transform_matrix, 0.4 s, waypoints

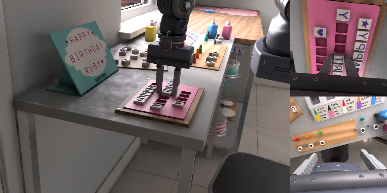R 365 -95 270, 0 0 -100, 0 -100 0, 110. L 308 534 26, 0 0 -100, 98 18 0, 31. Camera 16 1236 322, 42 -82 -39, -88 -48 6
right matrix: 1.000 0.000 -0.002 0.365 0.000 -1.000 -0.001 -0.095 -0.002 0.001 -1.000 0.270; gripper: 0.110
left matrix: -0.175 0.984 -0.002 0.308 0.984 0.175 -0.002 0.534 -0.002 -0.002 -1.000 0.026; gripper: 0.031

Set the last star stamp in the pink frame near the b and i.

right matrix: 1.000 0.000 -0.002 0.365 0.000 -1.000 0.000 -0.095 -0.002 0.000 -1.000 0.270
left matrix: -0.176 0.984 -0.001 0.311 0.984 0.176 -0.001 0.533 -0.001 -0.001 -1.000 0.040
